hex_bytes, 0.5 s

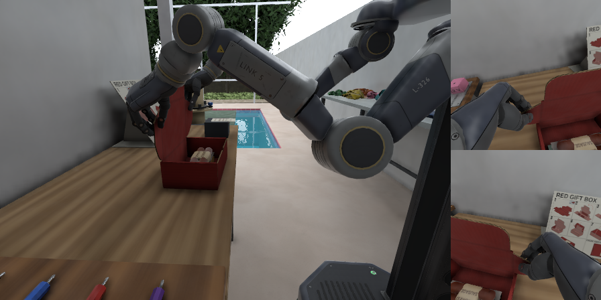R -132 104 788, -12 87 -47, -97 0 24, 1, tips 15 37 125, 21 53 126, 4 53 126, -13 52 123, -28 53 109. L -161 104 513, -3 87 49, 100 0 6, 0, tips 15 -38 125, 22 -50 126, 4 -52 125, -13 -51 123, -28 -50 110. Base. Camera 1064, 0 32 95, 100 1 0

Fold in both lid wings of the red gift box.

7EC71581960E893B15FFF83B9A871A7F073379480B7887C080B7CE7E87FF7F48007EE8FA81A9FD8994F9FFF81A78C7B07F784D7D37FF82C7FE80982C7FB800800800800800800
